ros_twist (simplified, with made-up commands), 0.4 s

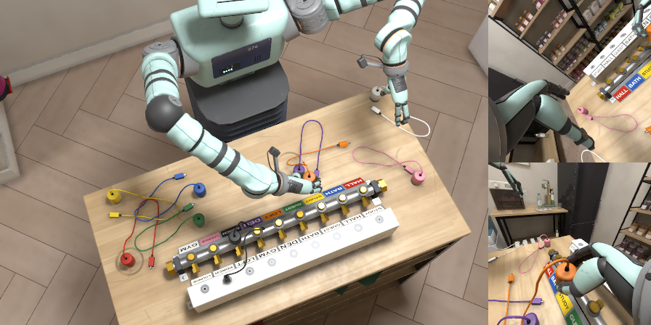R 514 39 184, -39 51 -77, 79 61 0, 27, tips 12 18 104, 20 56 105, 6 59 105. L 442 309 279, 0 0 -100, -100 0 0, 81, tips 13 10 103, 18 -89 104, 3 -90 105. Base. Camera 970 -275 1572, -38 11 -92, 37 93 -4

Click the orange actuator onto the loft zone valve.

right_twist: {linear: {x: 0.090, y: -0.186, z: -0.003}, angular: {x: 0.01, y: 0.00, z: -0.68}}
right_gripper: {position: 0.013}
right_thumb: {thumb_x: 0.000, thumb_y: 0.000, thumb_z: 0.000}
right_index: {index_x: 0.000, index_y: 0.000, index_z: 0.000}
right_middle: {middle_x: 0.000, middle_y: 0.000, middle_z: 0.000}
left_twist: {linear: {x: 0.000, y: 0.000, z: 0.000}, angular: {x: 0.00, y: 0.00, z: 0.00}}
left_gripper: {position: 0.081}
left_thumb: {thumb_x: 0.000, thumb_y: 0.000, thumb_z: 0.000}
left_index: {index_x: 0.000, index_y: 0.000, index_z: 0.000}
left_middle: {middle_x: 0.000, middle_y: 0.000, middle_z: 0.000}
cmd_vel: {linear: {x: 0.000, y: 0.000}, angular: {z: 0.000}}
